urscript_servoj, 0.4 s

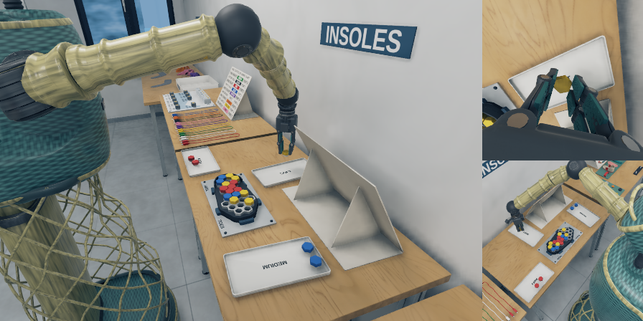R joints 104 17 46 78 -65 -56 -2, 861 -65 105, 0 -1 -100, 78 -63 1, 29. Torso joints 808. Base. Camera 329 -1034 641, 28 84 -47, 94 -34 -4
servoj([1.8173, 0.2884, 0.8040, 1.3690, -1.1394, -0.9798, -0.0369])
rq_move(190)
set_torso([0.808])
set_base([0.000, 0.000, 0.0000])

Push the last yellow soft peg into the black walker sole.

servoj([1.9239, 0.3974, 0.7103, 1.6474, -1.2003, -0.8801, 0.1798])
rq_move(214)
set_torso([0.807])
set_base([0.000, 0.000, -0.0004])
